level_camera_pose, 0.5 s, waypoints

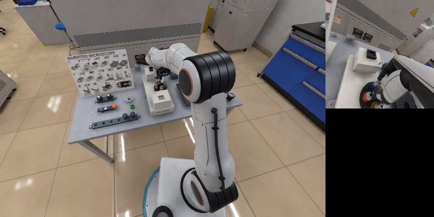R -22 595 711, 0 100 1, 28 -1 96, 16, tips 20 40 176, 21 93 178, 10 62 97, -14 58 86, -31 57 79. Base. Camera 1434, 0 80 60, 100 0 0
R494649428500600501528499596016t500500500i500500500m500500500r500500500l500500500 B500500500

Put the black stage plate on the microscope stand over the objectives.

R495635428500600501528499596016m499500509r501498507l501499506
